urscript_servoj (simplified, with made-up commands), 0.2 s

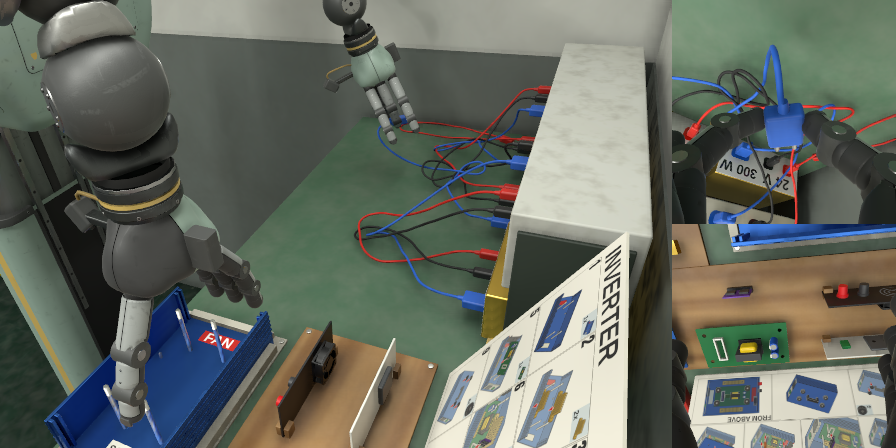R joints 124 50 -125 116 -74 15 62, 474 -280 216, 0 0 -100, 0 100 0, 126, tips 0 -75 145, 23 74 147, 0 74 147, -23 74 147. L joints 98 84 -108 133 -74 -26 79, 424 406 134, 33 13 -93, -53 85 -6, 21, tips 0 21 144, 23 -77 146, 0 -18 146, -23 -77 146. Torso joints 778. Base. Camera 759 -521 567, -38 73 -57, 91 42 -7
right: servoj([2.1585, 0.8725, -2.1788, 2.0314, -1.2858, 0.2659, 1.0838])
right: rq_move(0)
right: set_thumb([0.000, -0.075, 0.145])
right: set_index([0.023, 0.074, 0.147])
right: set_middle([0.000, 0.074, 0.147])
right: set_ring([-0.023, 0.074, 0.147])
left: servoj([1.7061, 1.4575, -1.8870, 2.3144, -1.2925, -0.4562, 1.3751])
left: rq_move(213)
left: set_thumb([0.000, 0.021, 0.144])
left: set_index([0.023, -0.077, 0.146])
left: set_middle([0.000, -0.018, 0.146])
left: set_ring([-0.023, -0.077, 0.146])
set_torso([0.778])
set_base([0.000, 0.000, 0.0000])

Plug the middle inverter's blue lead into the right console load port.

right: servoj([2.1611, 0.8725, -2.1781, 2.0300, -1.2879, 0.2690, 1.0824])
left: servoj([1.7676, 1.3535, -1.9153, 2.3442, -1.2942, -0.4081, 1.3634])
left: rq_move(243)
left: set_thumb([0.000, 0.006, 0.139])
left: set_middle([0.000, 0.006, 0.135])
set_torso([0.776])
set_base([0.000, 0.000, -0.0001])
